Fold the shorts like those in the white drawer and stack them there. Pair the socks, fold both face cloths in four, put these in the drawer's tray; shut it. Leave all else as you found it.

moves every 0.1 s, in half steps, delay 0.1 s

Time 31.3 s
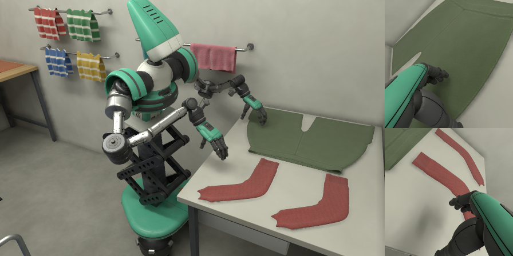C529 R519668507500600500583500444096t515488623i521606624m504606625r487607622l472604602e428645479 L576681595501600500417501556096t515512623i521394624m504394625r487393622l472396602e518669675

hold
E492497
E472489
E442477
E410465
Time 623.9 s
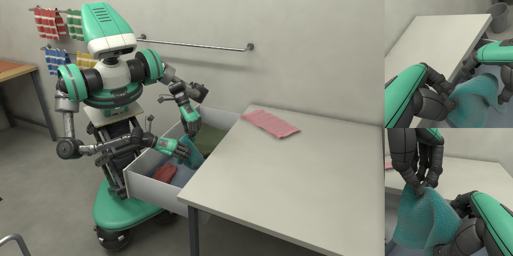C529 R483683530547578541584473453074t515503624i521592625m504591625r488592622l472592608e358676527 L494667540499600500442499581003t518460623i520441626m504444625r487449622l473447610e504656633

Rt500501500m500499500r500499500l500499500
Rt500502500i500499500m500499500r500495500l500496501
R500498500t501521500i500490501m500495500l500496501
Rt502539495i500479499m500489499r500495500l500499500
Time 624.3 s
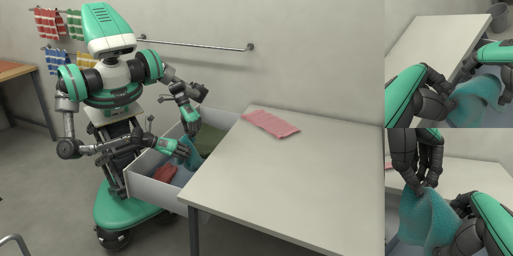C529 R483683530547578541584473453073t515503624i521591625m504591625r488589622l473587610e358676527 L494667540499600500442499581003t518460623i520441626m504444625r487449622l473447610e504656633

Rt503545489i499475497m500486498r500496500l500500499
R499498502t503535487i499476495m501482497r500492500l499495499
Rt501515494m501484498r500488500l499493499
Rt501504499i500490498m500491500r500491500l499493499
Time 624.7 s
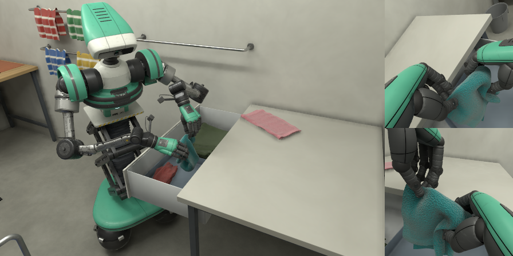C529 R483683530547578541584473453012t517544617i520569624m504573623r488581622l473581611e358675527 L494667540499600500442499581003t518460623i520441626m504444625r487449622l473447610e504656633

R500498500t499489504i501500500m500502501r500499500l500501499
Rt498474506i501510501m500510501r500506500l500506499
Rt498472505i500513501m500512501r500507500l500507499
Rt499477503i500512501r500504500l500504500
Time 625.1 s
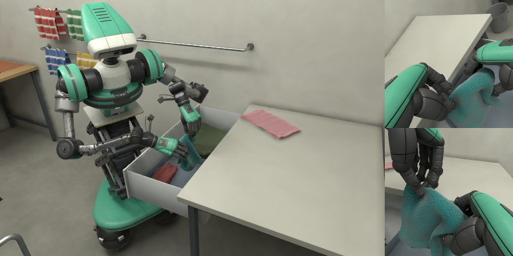C529 R483682530547578541584474453033t515527623i521574625m504576624r488579622l473581609e358675527 L494667540499600500442499581003t518460623i520441626m504444625r487449622l473447610e504656633

Rt500490501i500505501
Rt500497500i500501500
Rt500504500r500499500
R499498502t500502500r500497500l500496500
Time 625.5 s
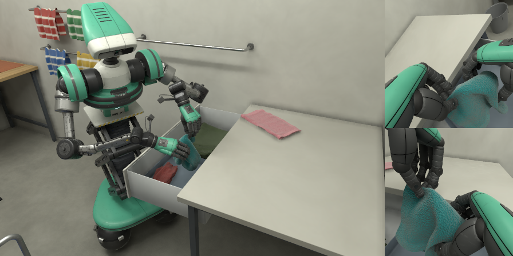C529 R483682530547578541584473453055t515512625i521582626m504582625r488582622l473584609e358675527 L494667540499600500442499581003t518460623i520441626m504444625r487449622l473447610e504656633

R499498502499500502500t501518497i500492499m500496499r500495500l500495500
Rt503533492i500483498m500491499
Rt504540486i500478496m500487498r500496500l500496500
Rt502523492i500485497m500489499r500494500l500494500
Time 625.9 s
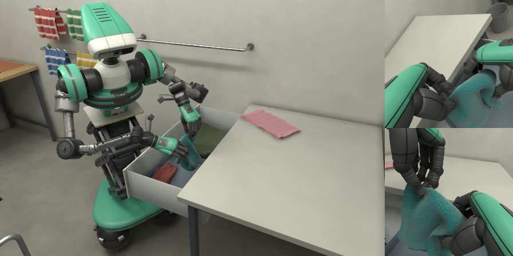C529 R483682530547578541584474453021t516536620i521570624m504575624r488577622l473579609e358675527 L494667540499600500442499581003t518460623i520441626m504444625r487449622l473447610e504656633

Rt501508497i499493498m500495499r500495500
Rt499493503i499499500m500501501r500499500l500499500
Rt498479505i500506501m500506501r500504500l500504500
R500498500t498476505i500508501m500506501l500505500
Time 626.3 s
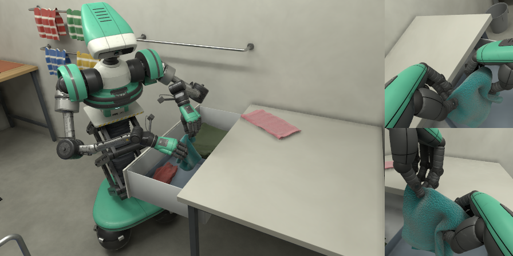C529 R483682530547578541584474453016t516539620i520569624m504571624r488573622l473575609e358675527 L494667540499600500442499581003t518460623i520441626m504444625r487449622l473447610e504656633

Rt499478503i501508501m500505501r500503500
Rt500490502i500504501m500502501
Rt500498500i500501500
Rt500502500i500499500
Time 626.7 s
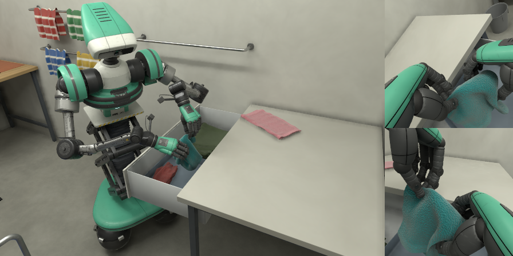C529 R483682530547578541584474453047t515515625i521577625m504577625r488577622l473579609e358675527 L494667540499600500442499581003t518460623i520441626m504444625r487449622l473447610e504656633

hold
hold
hold
hold
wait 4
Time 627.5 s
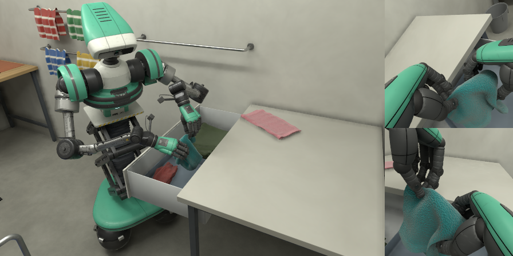C529 R483682530547578541584474453044t515517624i521576625m504576626r488577622l473579609e358675527 L494667540499600500442499581003t518460623i520441626m504444625r487449622l473447610e504656633

Rt500498500i500502500m500502500r500502500l500502500
hold
R499500502t500496500i500504500m500503500r500504500l500503500
Rt500496500i500504500m500504500r500504500l500504500
R497500500
R497500500t500495500i500505500m500505500r500505500l500505500
